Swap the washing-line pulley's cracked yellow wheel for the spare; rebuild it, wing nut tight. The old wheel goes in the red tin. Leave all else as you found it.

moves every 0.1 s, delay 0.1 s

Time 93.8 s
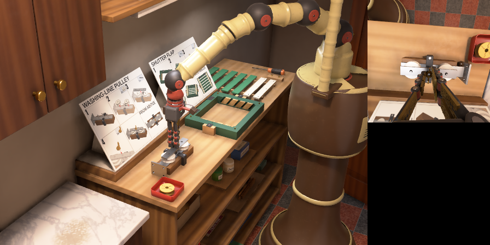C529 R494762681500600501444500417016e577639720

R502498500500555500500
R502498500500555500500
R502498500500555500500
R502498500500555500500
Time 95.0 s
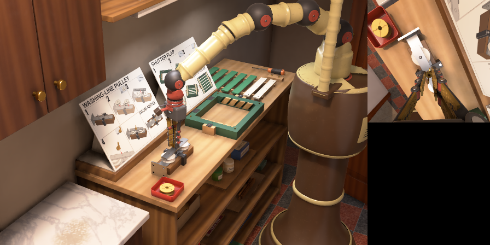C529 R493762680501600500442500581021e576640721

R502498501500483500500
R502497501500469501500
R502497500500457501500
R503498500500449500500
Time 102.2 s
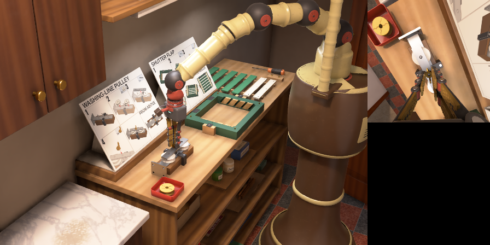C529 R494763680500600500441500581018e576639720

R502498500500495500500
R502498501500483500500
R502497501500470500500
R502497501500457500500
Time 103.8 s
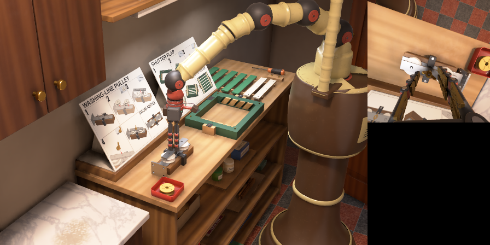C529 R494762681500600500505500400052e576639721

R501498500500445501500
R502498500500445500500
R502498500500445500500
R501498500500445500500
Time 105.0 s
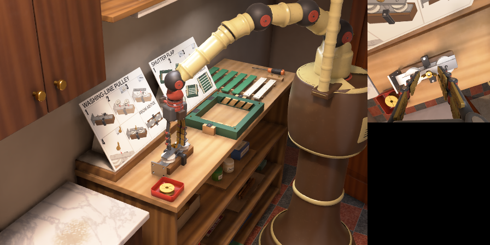C529 R493763680501600500558500582052e576640720

R502497500499447501460
R502498500499453501460
R502498501500462500460
R502498501500477500500
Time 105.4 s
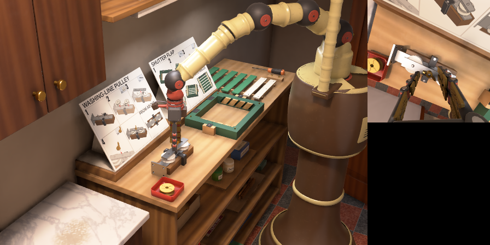C529 R493763680500600500488500599052e576639721

R502498500500490500500
R502498500500497500460
R502498500500500500462
hold
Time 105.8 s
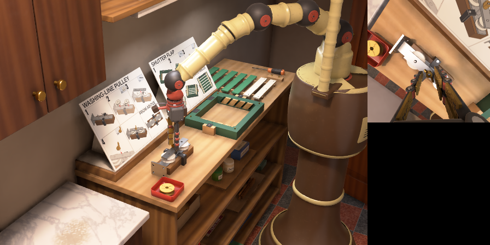C529 R493763680501600500473500596025e576640721

hold
R502497500
hold
hold
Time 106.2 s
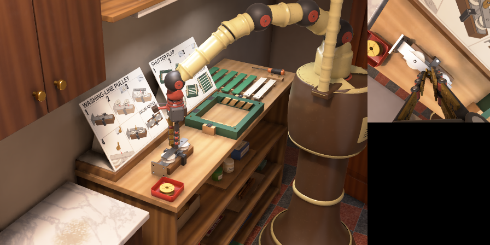C529 R494763680501600500474500596017e576640721

hold
R502497500500515501500
R502497500500531500500
R501497500500543500500
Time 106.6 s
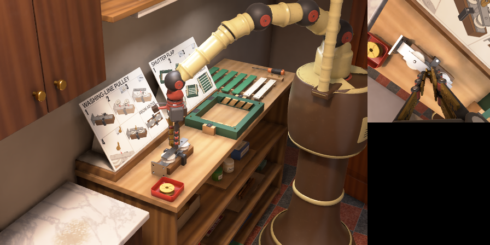C529 R494763680500600500489500599016e576639721

R501497500500551500500
R501497500500555500500
R501497500500555500500
R501497500500555500500
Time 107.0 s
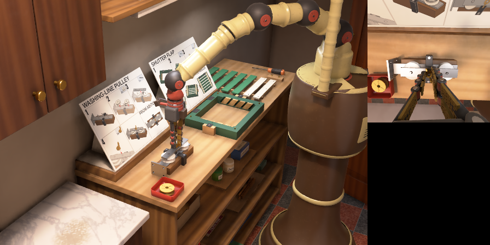C529 R493763680500600500560500580016e576639721

R501497500500555500500
R501497501500556500500
R501497501500556500500
R501497501500555500500
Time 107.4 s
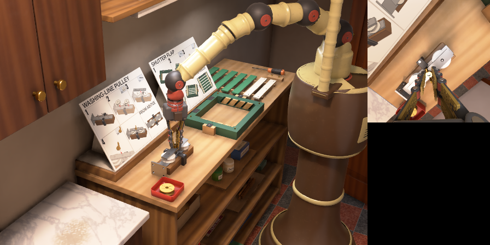C529 R493763680500600500599500510016e576639721

R502497501500555500500
R502497501500556500500
R502497501500556500500
R502497501500555500500
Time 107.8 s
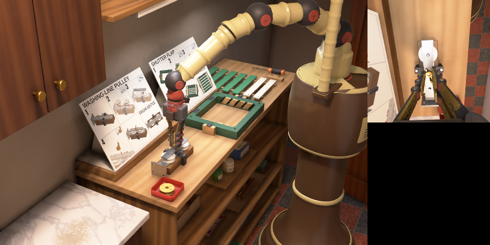C529 R493763680500600500575501434016e576639720

R502497501499555500500
R502497501499555500500
R502497501500556500500
R502497501500556500500
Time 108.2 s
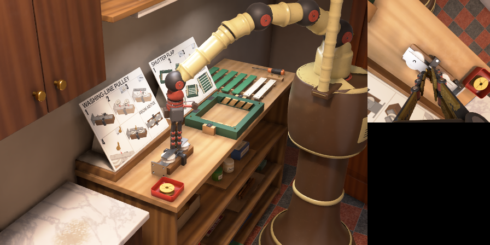C529 R493763681500600500503501400016e576639720

R502497501499555500500
R503497500499555500500
R503497500500556500500
R502497500500556500500
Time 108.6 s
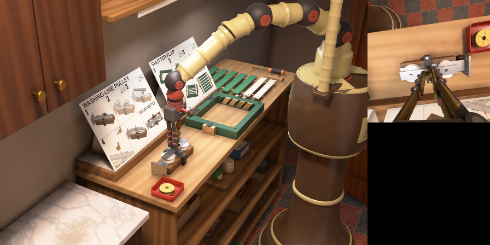C529 R493763681500600500428500431016e576639720

R502497500500555500500
R502497500500555500500
R502497500500555500500
R502497500500555500500
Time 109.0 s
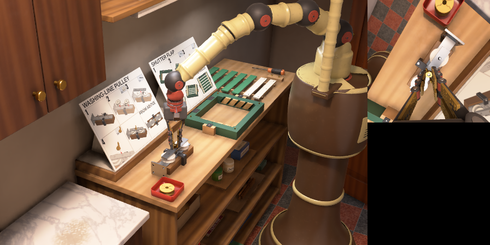C529 R494763680500600500400500506016e576639720

R502497500500554500500
R502497500500548500500
R502497500500538500536
R502497500500523500500
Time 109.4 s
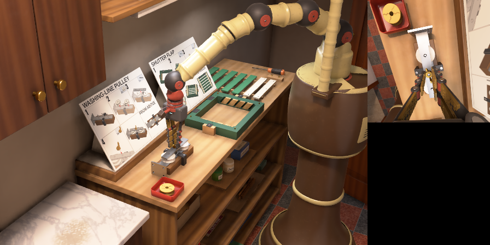C529 R494763680500600500430500572016e576639721

R502497500500510500500
R502497500500502500500
R502497500500496500500
R502498500500483500500
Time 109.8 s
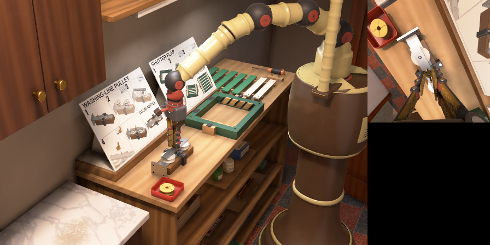C529 R494763680500600500441500581024e576639720

R502499501500469500500
R502499501500457500500
R502498501500449501500
R502498500500446501500
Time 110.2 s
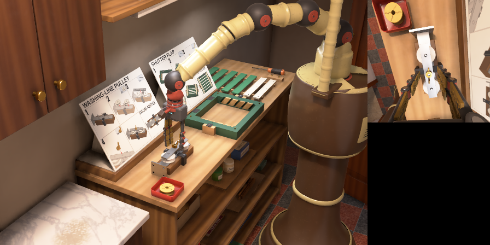C529 R494763680501600500409500542052e576639720

R502497500500445500500
R502498501500445500500
R502498501500445500500
R502498501500445500500
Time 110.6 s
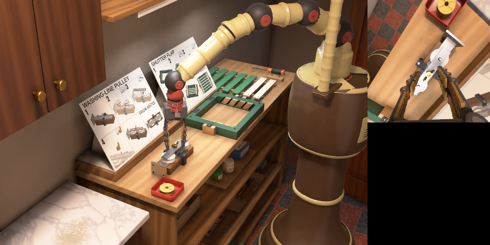C529 R494763680500600500407500462052e576639720

R502498501500445500500
R502498501500445500500
R502498500500445500500
R501498500500445500500
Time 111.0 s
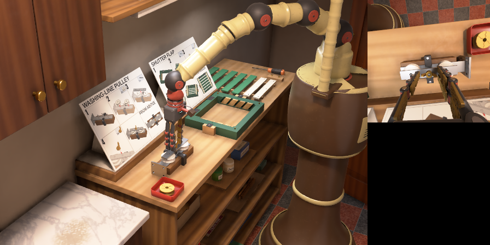C529 R494763681500600500465500406052e576639721

R501498500500445501500
R501498501500445501500
R502497500500445500500
R502498500500445500500
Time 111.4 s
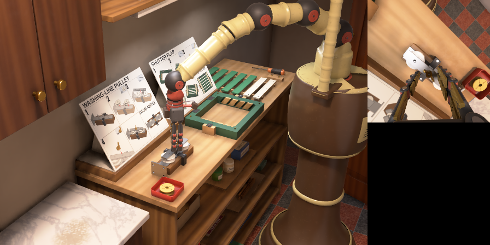C529 R493763681500600500545500411052e576639721

R501498500500445500500
R502498500500445500500
R502497500500445501500
R502498500500445501500
